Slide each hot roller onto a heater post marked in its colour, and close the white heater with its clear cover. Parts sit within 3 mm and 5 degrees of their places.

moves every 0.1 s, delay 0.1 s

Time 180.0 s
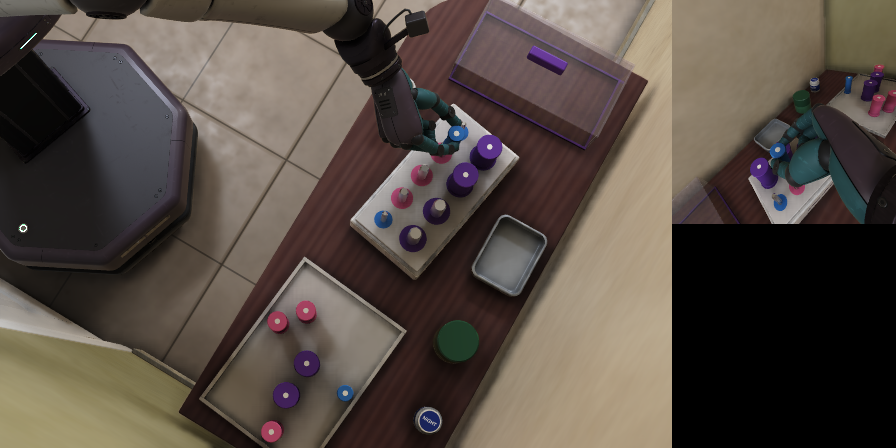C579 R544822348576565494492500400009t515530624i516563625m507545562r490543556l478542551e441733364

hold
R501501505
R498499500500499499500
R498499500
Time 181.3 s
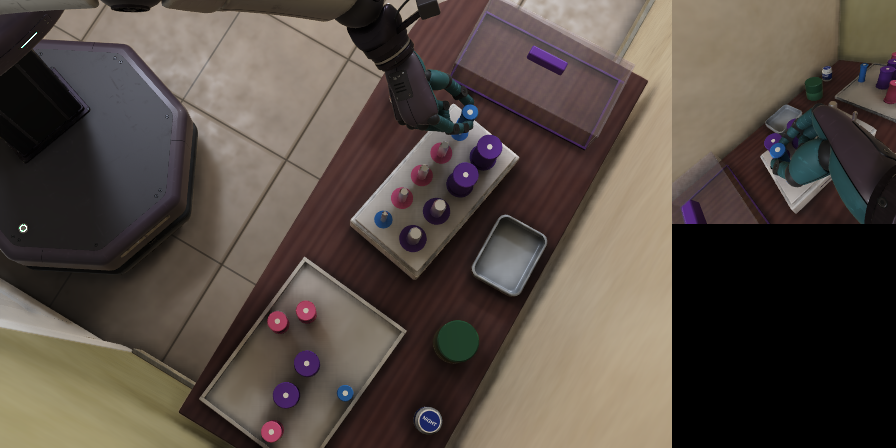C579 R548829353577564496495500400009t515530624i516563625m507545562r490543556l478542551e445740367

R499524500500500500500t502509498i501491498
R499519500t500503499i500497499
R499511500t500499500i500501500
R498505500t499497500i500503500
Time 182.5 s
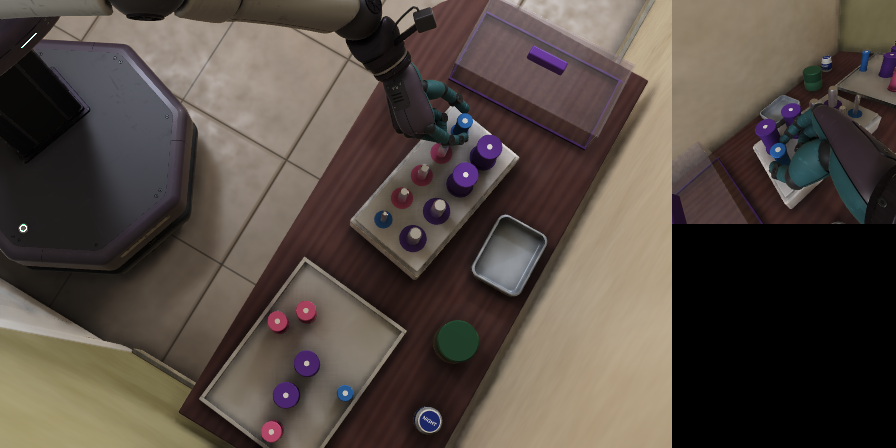C579 R548838353577564496495500400017t515525624i515569625m507544571r490541561l478540556e446746368

R498484500r500500502l500500502
R497478499t500495500i500505500m500500502r500500502
R489479491r500500502
R478485480t500495500r500500502l500500501
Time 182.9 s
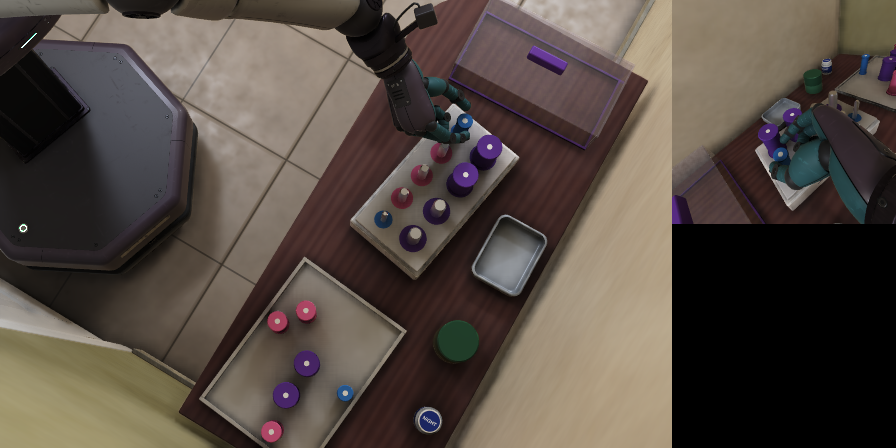C579 R547833353577564496495500400019t515523624i515572625m506543574r490541563l478540558e445741367

R466495467500501500500r500500502
R458501459500502500500
R454505456l501499501
R453506455500503500500
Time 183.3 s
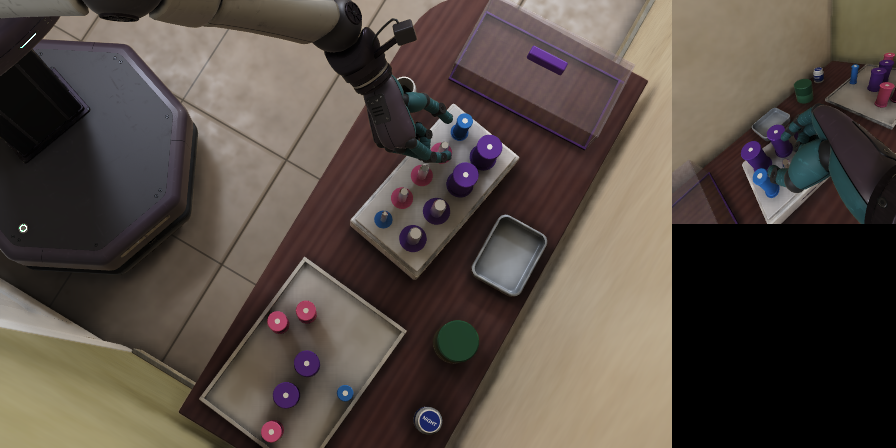C579 R536832342577564495494500400024t515519624i515574625m506543574r490541566l478540559e441733361

R453507455500503500500
R453508456500503500500
R453507455500503500500
R453508455500503500500
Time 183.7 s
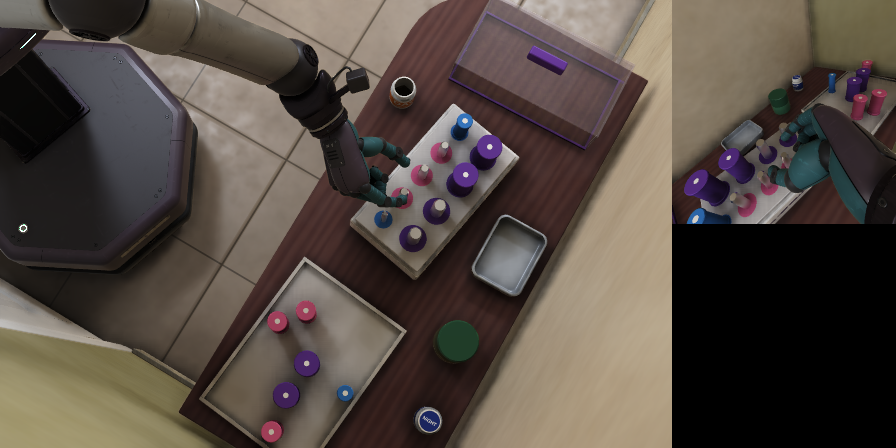C579 R519835324576564493491500400024t515519624i515574625m506543574r490541566l479539560e436728353

R453507455500503500500
R453507456500503500500
R453507456500503500500
R453508455500503500500
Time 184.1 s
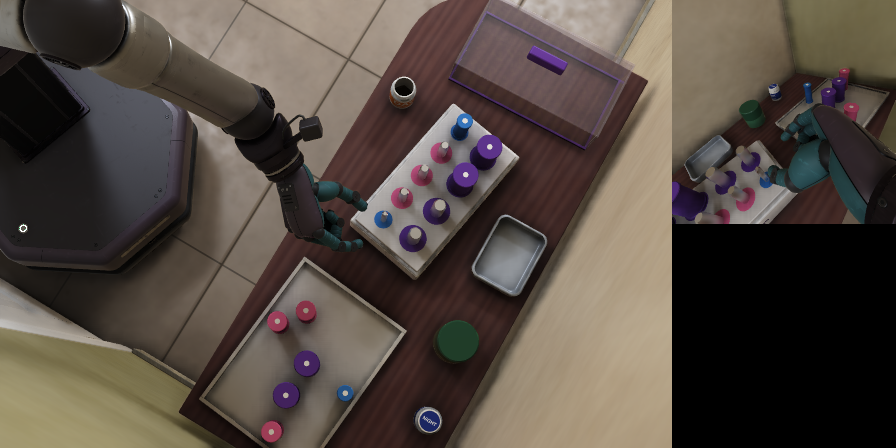C579 R505837310576564490487500401024t515519624i515574625m506543574r490541566l479539560e432726344

R453508455500503500500
R453507455500503500500e484501473
R453507455500503500500
R455507457
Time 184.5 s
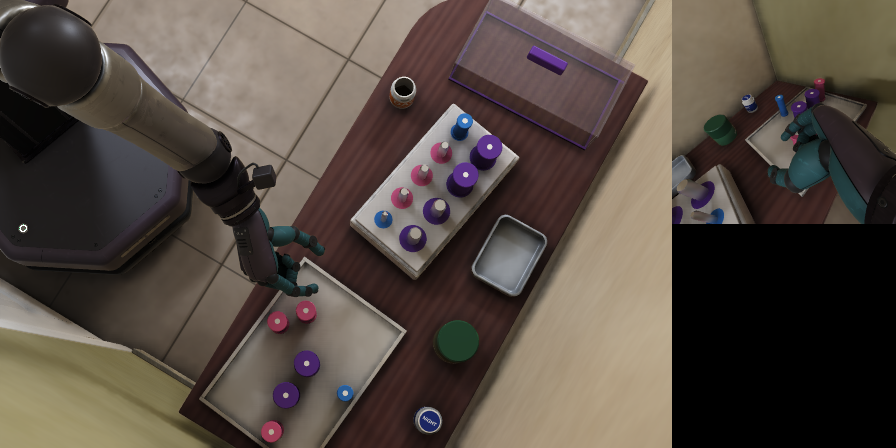C579 R489840294576564487484500401024t515519624i515574625m506543574r490541566l479539560e426726334

R461506463
R469505472500501500500
R482502484
R491501493
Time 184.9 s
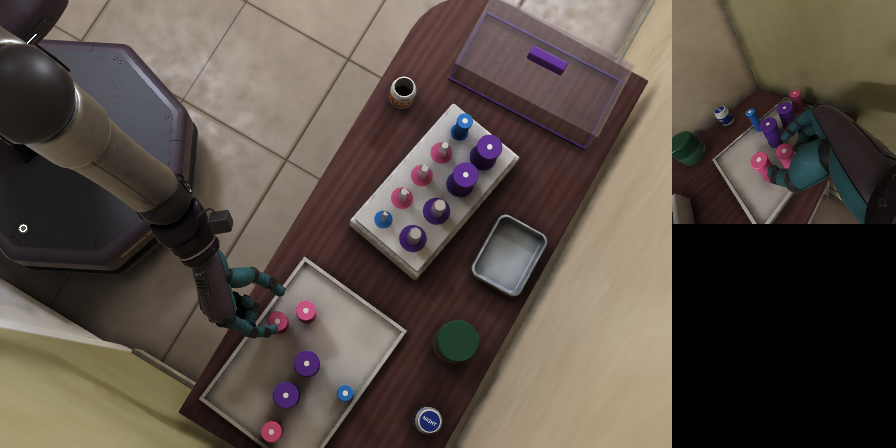C579 R477842281575564486482500402024t515519624i515574625m506543574r490541566l479539560e421727326

hold
hold
hold
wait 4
R500499500
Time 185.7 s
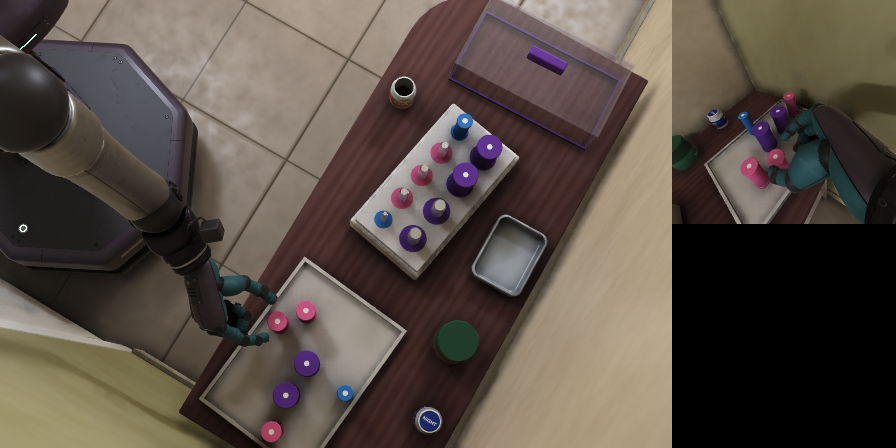C579 R476843280575564486482500402024t515519624i515574625m506543574r490541566l479539560e420727325

hold
hold
hold
R501505500
R503510500
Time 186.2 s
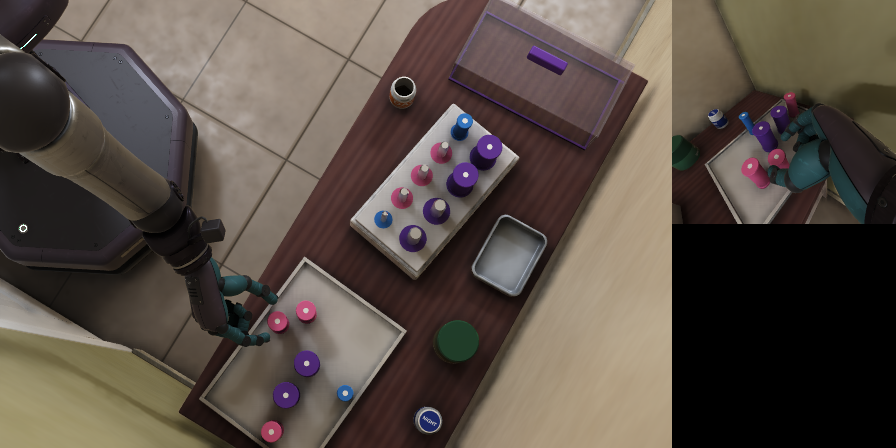C579 R476843280575564486482500402024t515519624i515574625m506543574r490541566l479539560e421727325

R505515499
R506515499t500505500i500495500
R504513499
R503508499i500495500
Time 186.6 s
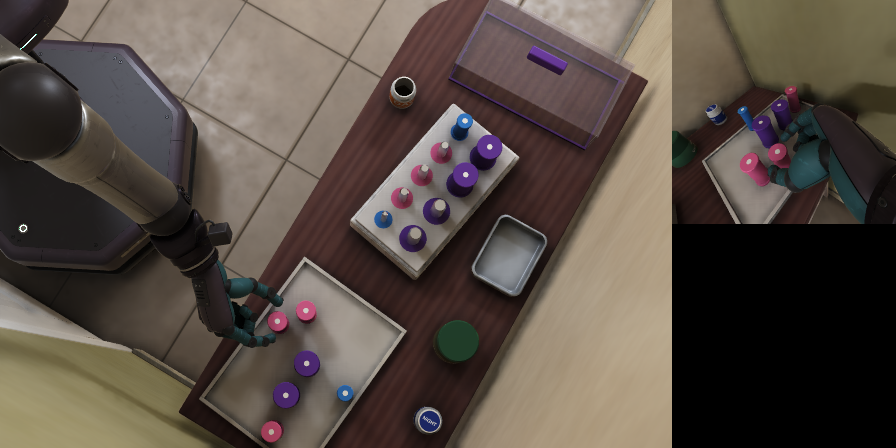C579 R478848280575564486482500402020t515522624i515571626m506543574r490541566l479539560e423733324

Rt500504500i500495500
Ri500495500
Rt500503500i500495500
Rt500499500i500499500
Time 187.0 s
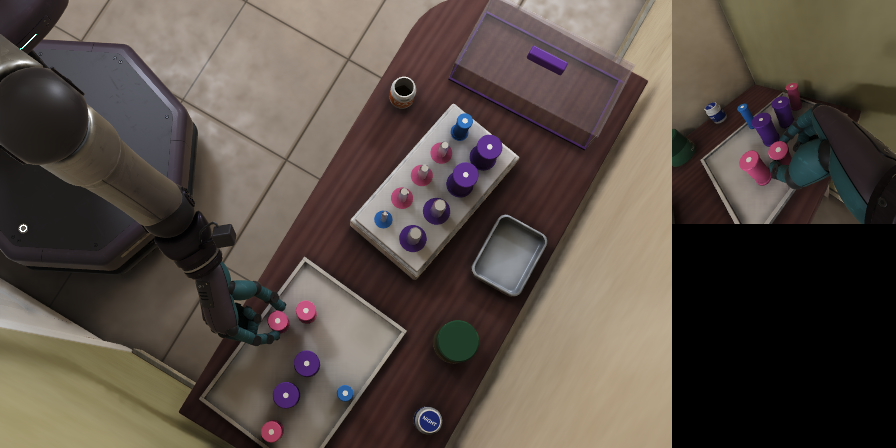C579 R479849280575564486482500402015t515525624i516567626m506543574r490541566l479539560e424734324

R499497500t500505499i500494498m500500499l500500499
R499493500t500511498i501489497m500500497r500500497l500500497
R499480501t501516496i502486495l501500497
R500466502i502487496m500500497r500500497
R502450504t502515496i502486496m500500497r500500497l501501497
